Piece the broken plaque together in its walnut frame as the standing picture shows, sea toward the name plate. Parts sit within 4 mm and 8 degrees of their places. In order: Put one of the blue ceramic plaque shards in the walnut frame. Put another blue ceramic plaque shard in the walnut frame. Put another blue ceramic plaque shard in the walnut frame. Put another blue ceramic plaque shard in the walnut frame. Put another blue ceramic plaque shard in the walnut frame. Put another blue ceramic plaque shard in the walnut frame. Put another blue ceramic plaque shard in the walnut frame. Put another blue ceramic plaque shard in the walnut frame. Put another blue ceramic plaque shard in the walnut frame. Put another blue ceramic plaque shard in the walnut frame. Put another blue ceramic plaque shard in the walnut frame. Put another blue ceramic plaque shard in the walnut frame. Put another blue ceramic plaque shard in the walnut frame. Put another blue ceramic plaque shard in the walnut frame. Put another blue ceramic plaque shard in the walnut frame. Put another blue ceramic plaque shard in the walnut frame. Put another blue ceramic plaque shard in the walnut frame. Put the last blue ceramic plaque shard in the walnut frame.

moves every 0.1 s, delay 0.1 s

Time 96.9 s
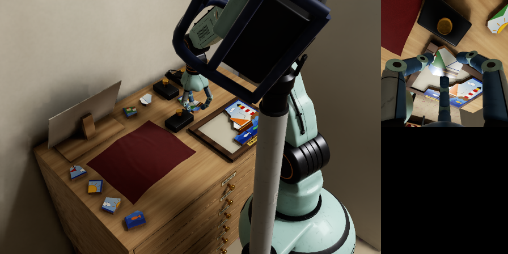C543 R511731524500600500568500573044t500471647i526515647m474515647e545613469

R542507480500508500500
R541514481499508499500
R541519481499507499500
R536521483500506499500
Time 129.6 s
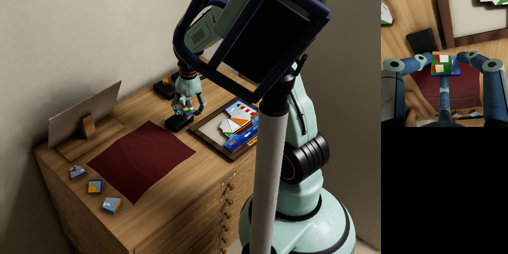C543 R506732517499600501505501400045t500470646i527515646m474515646e544612466

R544514476499493499500
R543518476500493499500
R537521479500494500500
R530520483500496500500
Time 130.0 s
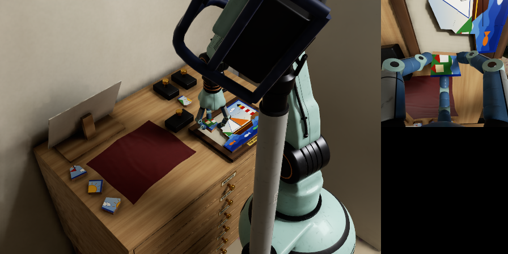C543 R525738507500600500516500401045t500470646i527515646m474515646e551608461

R520516489500497499500
R510511494
R504506498
hold
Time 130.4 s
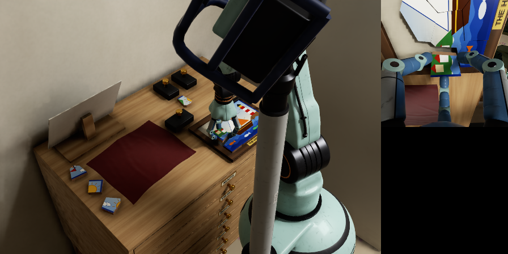C543 R532745503500600500519500402045t500470646i527515646m474515646e553608462

hold
hold
R499502500
R499505501
R500506501
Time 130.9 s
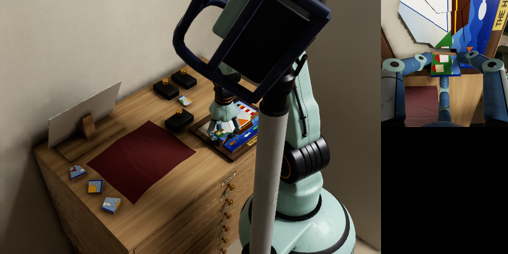C543 R533746503500600500519500402045t500470646i527515646m474515646e552608463

R501506500
R503503499
R504501499
hold
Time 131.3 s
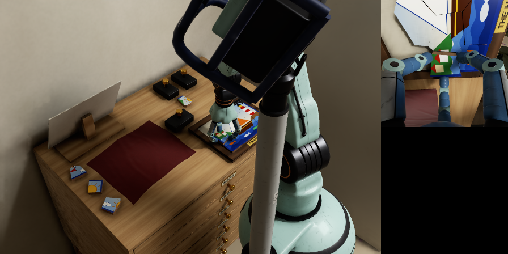C543 R533748503500600500519500402045t500470646i527515646m474514646e552609465

Rt500504499i495496499m505498499
Rt500501500i499499500m502499500
Rt500499500i501501500m499501500
Rt500497500i503502500m498502500
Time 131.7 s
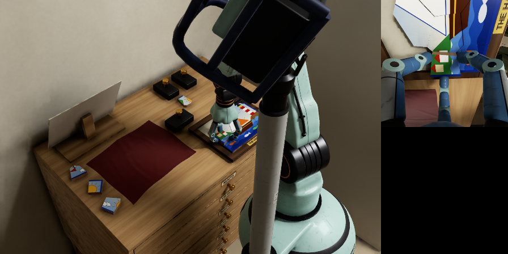C543 R534748503500600500519500402046t500469646i527515646m473515647e552609465

hold
Ri502501500
Rm499500500
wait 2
R500498500i501500500
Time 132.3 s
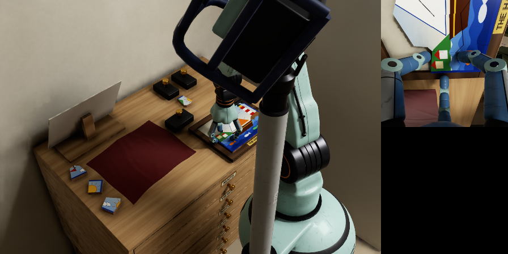C543 R534748503500600500519500402051t500466646i529517646m471516647e552609465

R499495500
R494492498500501500500m499501500
R487491496500502500500t500499500
R476492493500504500500m499501500
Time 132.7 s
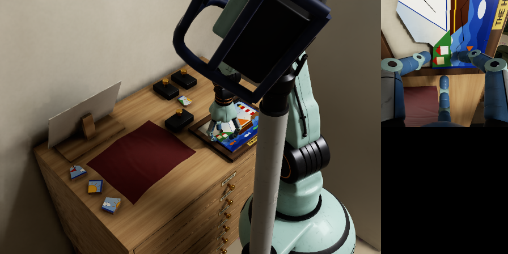C543 R532745502500600500518500402052t500466646i530517646m471516647e552608463

R464494490500506500500i501501500
R455497487500507500500
R451500486499507500500
R449501485499508501500
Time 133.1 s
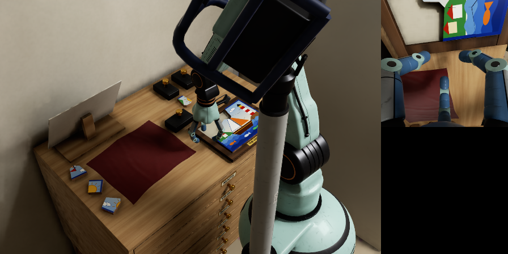C543 R515743497501600501509500400054t500465646i531518646m470517647e547608460

R449500484500508501500
R449500485500508501500
R448500485500508501500
R448501485500508501500
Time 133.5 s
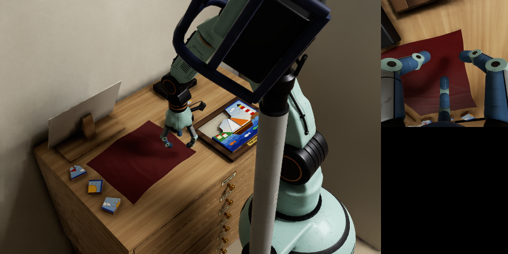C543 R493743491500600500497500400054t500465646i531518646m470517647e537612458

R449501485500508501500
R449500485499508500500
R449500485499508500500
R448500485500508501500
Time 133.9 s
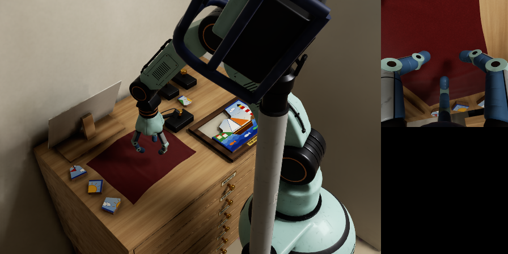C543 R470743484501600500485500401054t500465646i531518646m470517647e525618456

R448500484500508501500
R449501485500508501500
R449501485500508501500
R449500485500508501500
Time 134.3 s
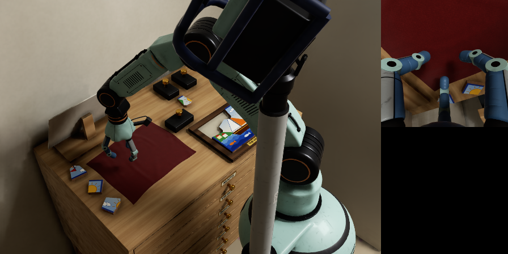C543 R448743477501600500473500404054t500465646i531518646m470517647e513626454

R449500485500508501500
R449502485500508501500
R450504485500508501500
R457506487500507501500
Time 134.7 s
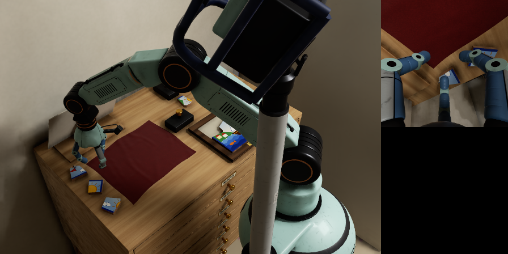C543 R425743470501600500461500408054t500465646i531518646m470517647e501639451

R466507490500506501500
R477506493
R488504497500501501500
R495502499500501501500
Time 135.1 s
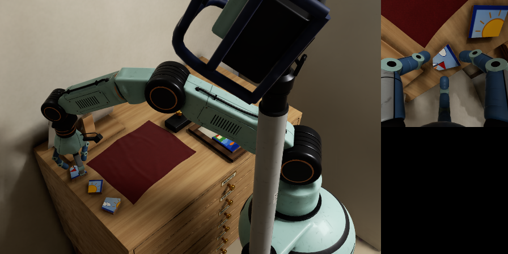C543 R412746467500600500455500411054t500465646i531518646m470517647e492654448

hold
hold
R501504499
R501508499
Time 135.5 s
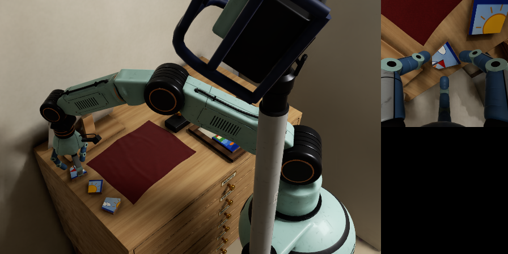C543 R411746466500600500454500411054t500465646i531518646m470517647e491655448

R500511500
R500511500
R500509500
R501506500
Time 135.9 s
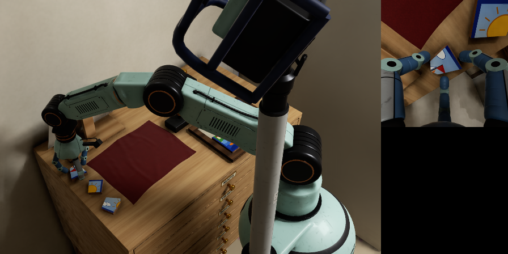C543 R411751466500600500454500411054t500465646i531518646m470517647e490657448

R500503500
R500501500
hold
Rt500505500i496497500m505497500
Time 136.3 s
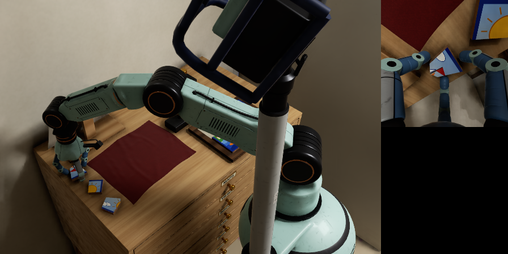C543 R412752466500600500454500411054t500465646i531518646m470517647e490657449

Rt500511500i490494500m511494500
Rt500511500
Rt500511500i490495500m511494500
Rt500502499i498499499m504497498
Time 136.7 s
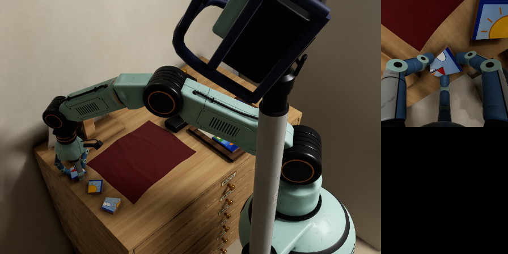C543 R412752466500600500454500411040t500472647i525514647m476514648e490657449

Rt500505497i494496497m508494496
Ri493496496m509494495
Rm508495496
hold
Ri494497498
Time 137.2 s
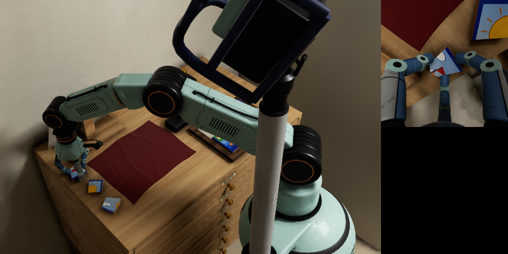C543 R412752466500600500454500411040t500472647i525514646m476514647e490657448

hold
R500499500
R500495500
R501489500
R506484502500504500500
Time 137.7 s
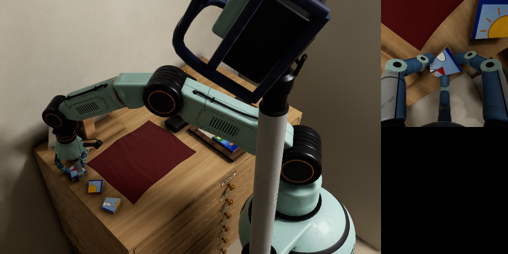C543 R412751466500600500454500411040t500472646i525514646m476514647e490657448

R514480505500509500500
R528482509500517500500
R540486513500525500500m507494497
R550492517500532499500
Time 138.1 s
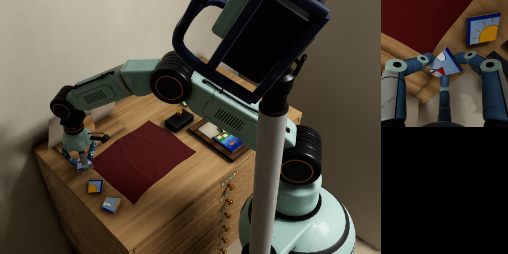C543 R421743469499600500438499422040t500472646i525514646m476514647e496647449

R554497520500535499500
R556499522500536499500
R556499522500536499500
R555500524500536499500
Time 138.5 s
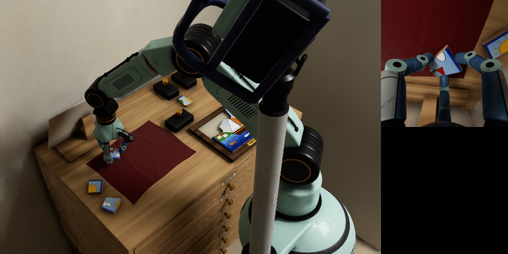C543 R444742478499600500407499464040t500472647i525514646m476514647e509630453

R555500525500536499500
R553499525500535499500
R554499526500536499500
R553500527500536499500
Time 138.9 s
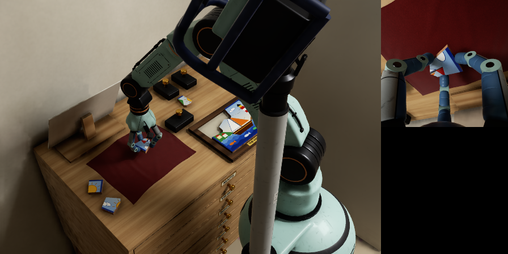C543 R468742489499600500402499518040t500472647i524514646m476514647e522621458

R552500529500536499500
R551500530500536499500
R551500531500536499500
R550500532500536499500
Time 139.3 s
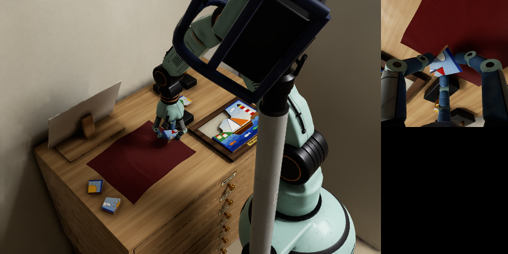C543 R491742501499600499426500567040t500472647i524514646m476514647e533616462

R550499533501536499500
R550499534501536499500
R548500534500535499500
R548501536500536499500
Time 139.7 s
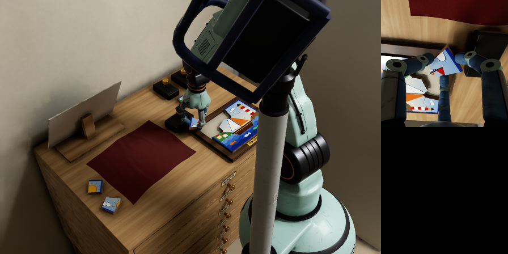C543 R513742516499600500472500596040t500472647i524514646m476514647e543614468

R545503536500535499500
R539504531501530499500
R532505526501524499500
R520504517500516499500
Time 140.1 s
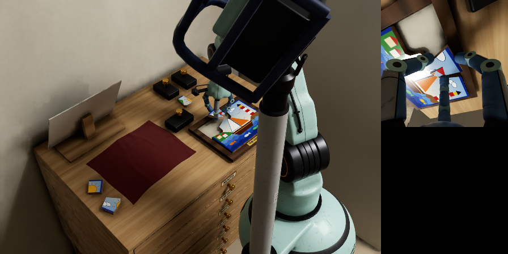C543 R532743530499600500521500598040t500472647i524514646m476514647e551616476

R510503509500508499500
R504502504501503499500
hold
hold
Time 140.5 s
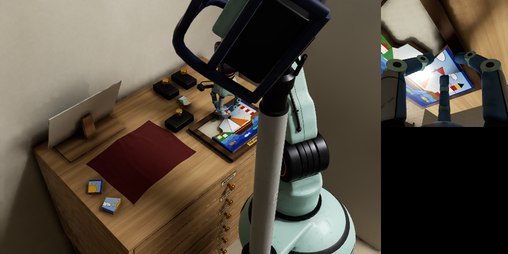C543 R536745534500600500532500595040t500472647i524514646m476514647e553617479

hold
R499502500
R499505500500499500500
R499507500
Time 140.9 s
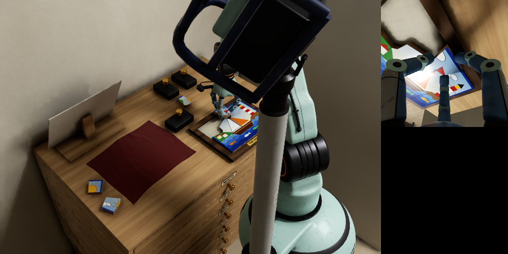C543 R536745534500600500532500595040t500472647i524514646m476514647e553617479

R500507500
R502504499
R504501498
hold
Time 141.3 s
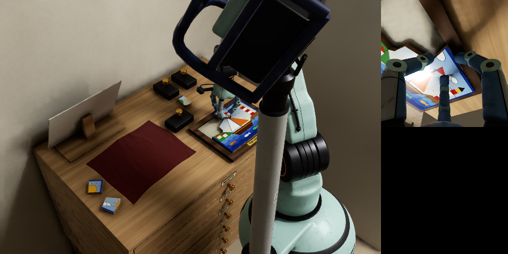C543 R537748534500600500531500595040t500472647i525513646m476514646e553619481

Rt500505499i495498499m504496499
Rt500502500i498499500m501498500
Rt500499500i501501500m499501500
Rt500497500i503502500m497502500
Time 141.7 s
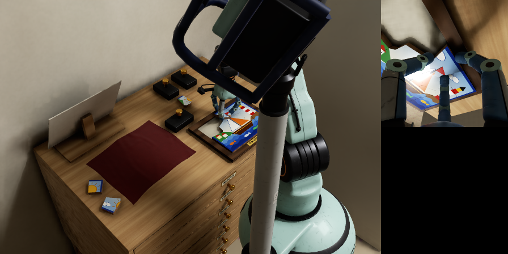C543 R537747534500600500531500595041t500471647i525514647m476514647e553618481

Rt500497499m497502500
hold
Rt500499500m497501501
hold
Rm497501500
Rm496502501
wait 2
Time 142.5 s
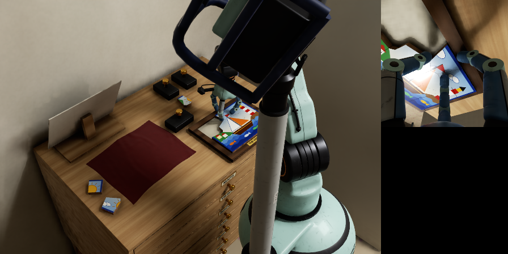C543 R537748534500600500531500595047t500468647i528515647m473515646e553618481

R500498500t500491500i508505500m488507501
R500496500m486508500
R496493496m491505500
R491492490m499501500
R483493481500499500500m502499500
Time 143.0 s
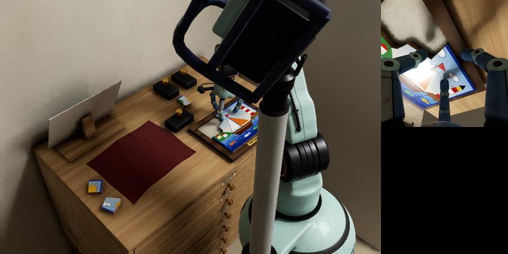C543 R536746533500600500531500595067t500460647i535520647m462522647e553617479

R475494473500498500500
R469497467500497500500
R466499464500497500500
R465500462499498500500
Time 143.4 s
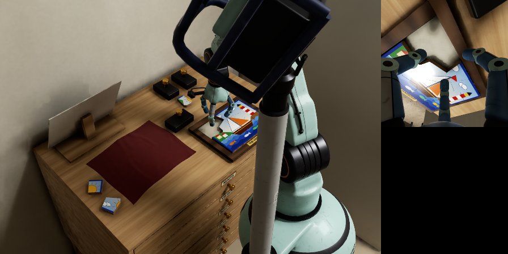C543 R526743522500600501528499596067t500459647i536520647m463521647e549614472

R465500462499498500500
R465500461499497500500
R465499462500497501500
R465500462500497501500
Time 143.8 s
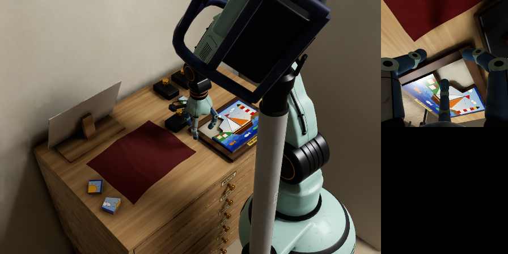C543 R511743505501600500525500597067t500459647i536520647m463521647e543612464

R465500462
R464500461499498501500
R464500462499497501500
R465501462499497500500
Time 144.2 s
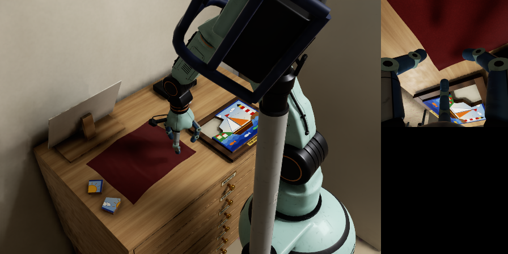C543 R495743488500600501521499598067t500459647i536520647m463521647e537611456

R465500463499497500500
R464500462499497501500
R465500462500498501500
R465500462500498501500
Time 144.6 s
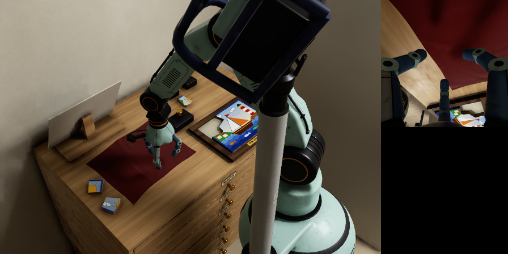C543 R479743471500600500517500599067t500459647i536520647m463521647e529613450

R464500462499497500500
R464501462499497500500
R464501462499497501500
R465502462
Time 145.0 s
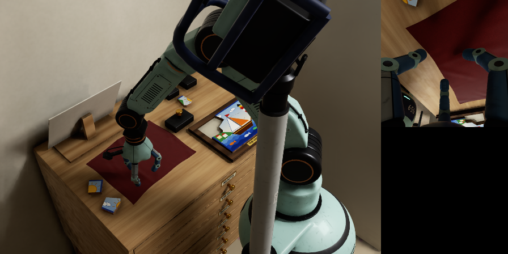C543 R464743454501600501513499599067t500459647i536520647m463521647e520617443

R466503463500498500500
R470505468500497500500
R475506474
R484505483499499501500
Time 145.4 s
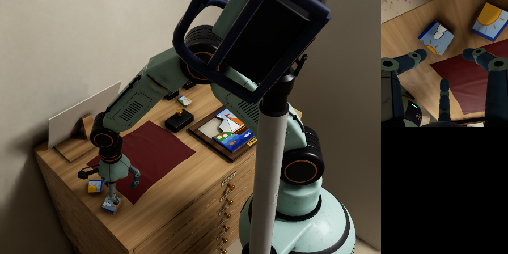C543 R449745438501600501509499600067t500459647i536520647m463521647e512623436

R492504491
hold
hold
R500500500
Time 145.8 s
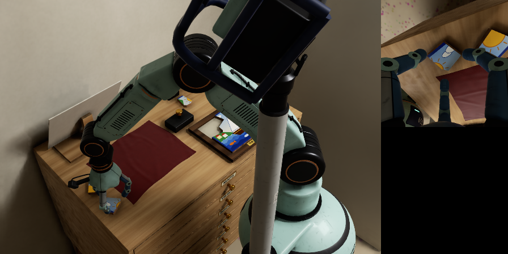C543 R444746434500600500508500600067t500459647i536520647m463521647e508626433

hold
hold
R500504500
R500508500
R500511500
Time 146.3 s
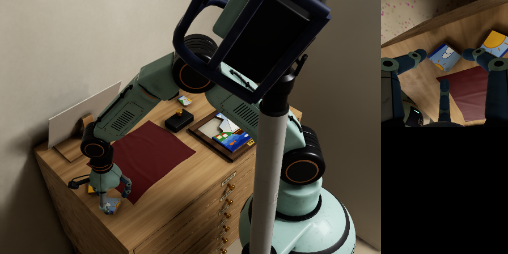C543 R444748433500600500508500600067t500459647i536520647m463521647e508626433

R500511500
R500509500
R500506500
R500503500
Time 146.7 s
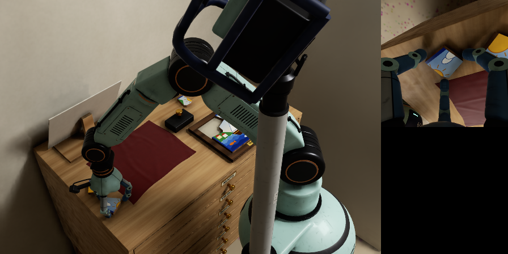C543 R444752433500600500508500600067t500459647i536520647m463521647e506628433

hold
Rt500506500i494497500m505497500
Rt500512500i489494500m511494500
Rt500512500i489494500m511494500
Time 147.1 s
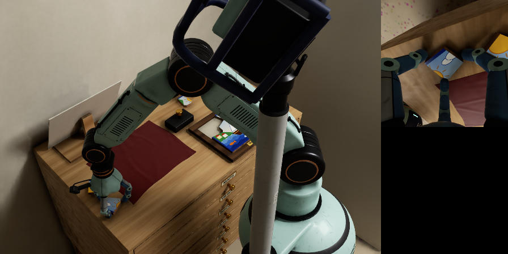C543 R444752433500600500508500600062t500462647i534519647m466520647e505629434

Rt500513500i489494500m511494500
Rt500502498i496498498m504498498
Rt500505497i492496496m508495496
hold
hold
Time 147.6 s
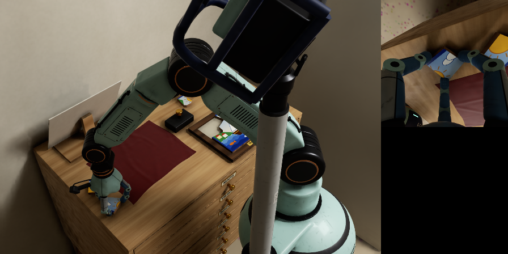C543 R444752433500600500508500600052t500468647i529516647m469518647e506629433

Rm508496498
hold
hold
R500495500
R501489501
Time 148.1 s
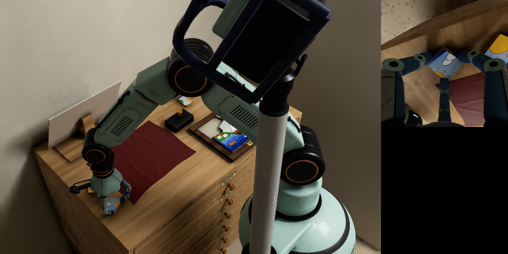C543 R444752433500600500508500600051t500468646i529516646m469518647e505629434

R505484505500503500500
R511481512500508500500
R521482523500514500500
R530486534500520500500
